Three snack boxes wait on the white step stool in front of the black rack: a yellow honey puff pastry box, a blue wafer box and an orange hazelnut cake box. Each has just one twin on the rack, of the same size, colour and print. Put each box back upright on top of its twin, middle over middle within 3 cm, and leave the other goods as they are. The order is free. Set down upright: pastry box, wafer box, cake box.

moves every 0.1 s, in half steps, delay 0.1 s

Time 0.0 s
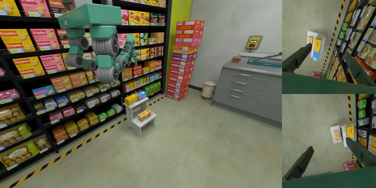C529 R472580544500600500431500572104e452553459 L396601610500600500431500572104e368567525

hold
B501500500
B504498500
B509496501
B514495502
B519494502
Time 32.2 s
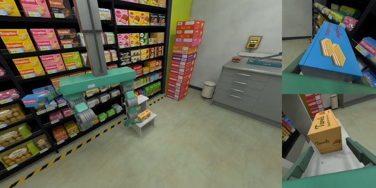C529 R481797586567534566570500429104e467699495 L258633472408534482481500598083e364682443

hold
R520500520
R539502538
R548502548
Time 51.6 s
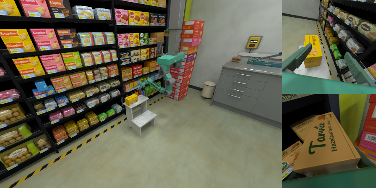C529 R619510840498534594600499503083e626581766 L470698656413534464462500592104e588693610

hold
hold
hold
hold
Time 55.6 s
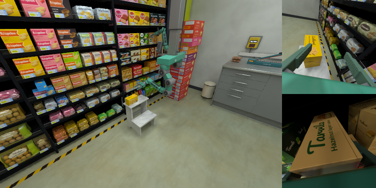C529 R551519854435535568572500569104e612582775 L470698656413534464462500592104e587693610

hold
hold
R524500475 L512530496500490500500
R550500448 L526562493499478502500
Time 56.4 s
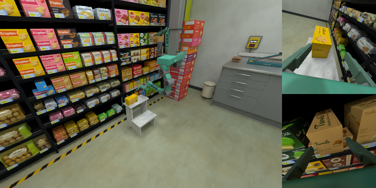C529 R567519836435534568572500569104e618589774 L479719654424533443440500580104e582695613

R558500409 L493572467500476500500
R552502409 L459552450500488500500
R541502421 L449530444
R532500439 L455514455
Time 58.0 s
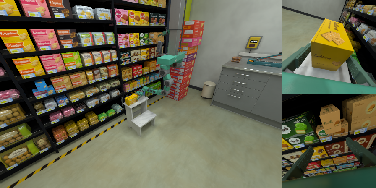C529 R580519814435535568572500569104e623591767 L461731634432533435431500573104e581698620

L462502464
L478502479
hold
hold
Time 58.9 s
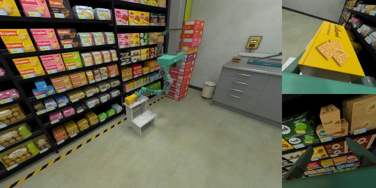C529 R580519814435535568572500569104e623591767 L456732629432533435431500573083e580698622

R566500529500518500500 L517436522
R591500541500526500500 L530418546499504502500
R598500546501528498500 L540422562499506502500
R602500547501530498500 L544422575499508502500
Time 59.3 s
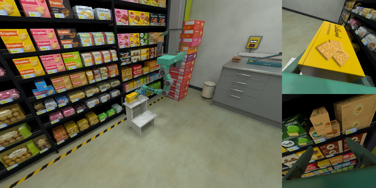C529 R594519820445535576581500559104e631591769 L461719635430533436433500574083e582697619

R599498544500528500500 L542428580500508500500
R583498536500524500500 L540432581500510500500
R565500527500518500500 L540432586500512500500
R535502515500510500500 L540434586499512502500
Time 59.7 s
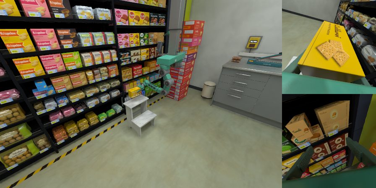C529 R613518828460535585590499543104e639591771 L470705652426534442438500578083e579695619

R512500507 L540436586499514502500
L541438588500514500500
L540438590500514500500
L542438593500514500500
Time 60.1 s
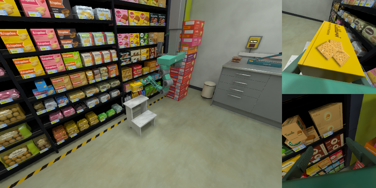C529 R616519830462535586591500540104e640591771 L479691670421534449446500584083e574694624

L542440591500516500500
L544438594499516502500
L544442594497516501500
L543442595500518500500
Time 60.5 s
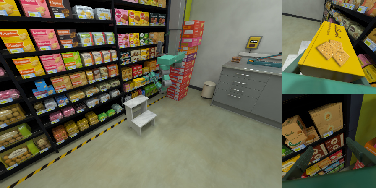C529 R616519830462535586591500540104e640591771 L488679689416533458455500590083e570692634

L545444596500518500500
L545444594500518500500
L545444596500520500500
L545446596500520500500
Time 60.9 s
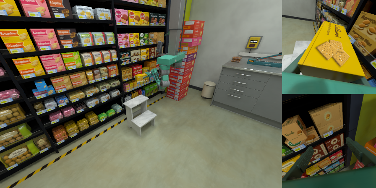C529 R616518830462535586591500540104e640591771 L498668709411534469467501595083e569688647

L547448597500520500500
L547448597499522502500
L547448597502522501500
L548450599502522501500
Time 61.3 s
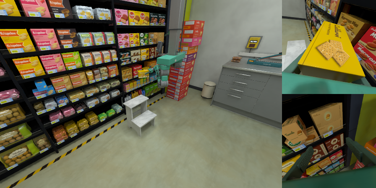C529 R616518830462535586591500540104e640591771 L508657729408534482482501598083e571682660

L548450599500522500500
L548452599499524502500
L546454599500524500500
L540460586500522500500
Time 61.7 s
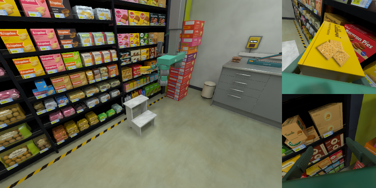C529 R616518830462535586591500540104e640591771 L518647749406534497497501600083e575674672

L532468568502518501500
L517484539
L507494515
L499500502499502502500
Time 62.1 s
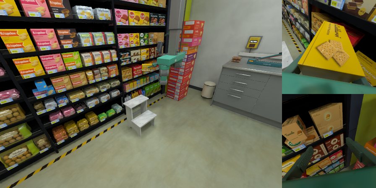C529 R616518830462535586591500540104e640591771 L524641761406534506507500600083e577670677

hold
hold
L509502521500512500500
L520504542499524502500
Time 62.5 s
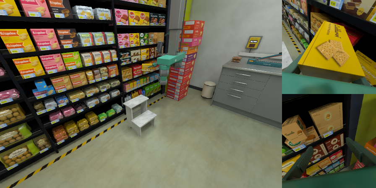C529 R616518830462535586591500540104e640591771 L524641761406534508509500600083e577671677

L531506554499532502500
L534506558502536501500
L535506560502538501500
L536506563500538500500
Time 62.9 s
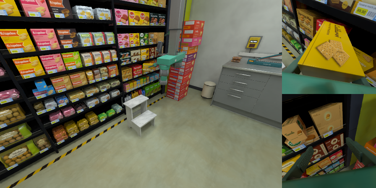C529 R616518830462535586591500540104e640591771 L530643773411534530532500595083e578674675

L536506563500538500500
L536504563502540501500
L529506569501540503500
L518506577499536502500
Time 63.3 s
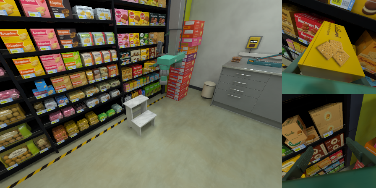C529 R616518830462535586591500540104e640591771 L537644786422533553556501583083e578675674

L492504589500530500500
L468502595502524501500
L447502589502514501500
L435500580
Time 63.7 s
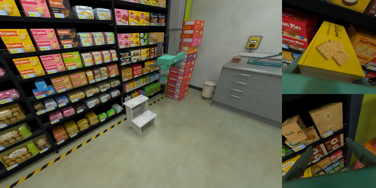C529 R616518830462535586591500540104e640591771 L535646804434533567571501570083e574671681

L429498574
L431500570
L441500559
L452504546
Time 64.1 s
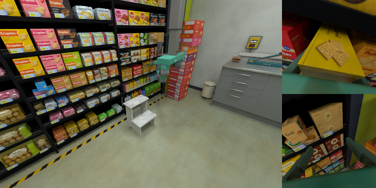C529 R616518830462535586591500540104e640591771 L521646819434533568572501569083e568662691

L467512530
L484520515
L493516506
L497510501500500500521
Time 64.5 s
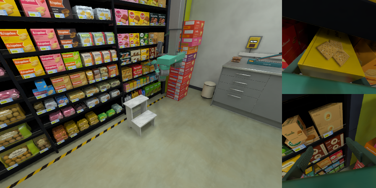C529 R616518830462535586591500540104e640591771 L515649825434533568572501569083e566659693

hold
hold
hold
hold
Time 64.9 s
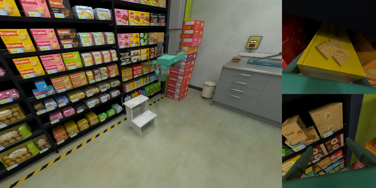C529 R616518830462535586591500540104e640591771 L515650825435533568572501569092e566660693

hold
hold
hold
L523500474
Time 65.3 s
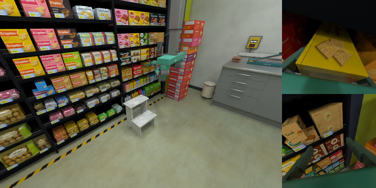C529 R616518830462535586591500540104e640591771 L515650825434533568572501569104e566659693

L547500449
L567502431
L573502425
L574500423
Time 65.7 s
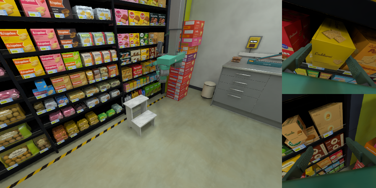C529 R616519830462535586591500540104e640591771 L527650813435533568572501569104e571669684

L571500426
L561500435
L549500450
L528500472
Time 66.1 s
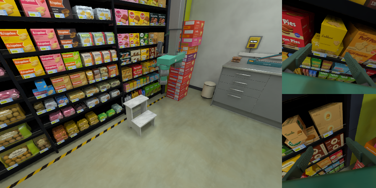C529 R616519830462535586591500540104e640591771 L540650799435533568572501569104e576677674

hold
L500500500
hold
hold
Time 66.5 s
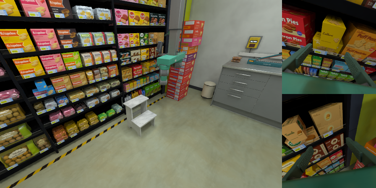C529 R616518830462535586591500540104e640591771 L541650798434533568572501569104e576677674

hold
hold
hold
hold
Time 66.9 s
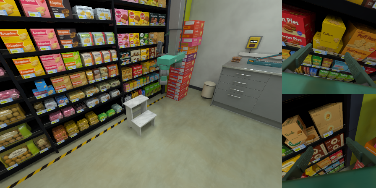C529 R616518830462535586591500540104e640591771 L541650798434533568572501569104e576677674

hold
hold
hold
hold
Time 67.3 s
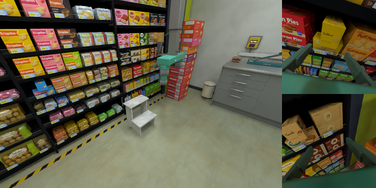C529 R616518830462535586591500540104e640591771 L541650798434533568572501569104e576677674

done
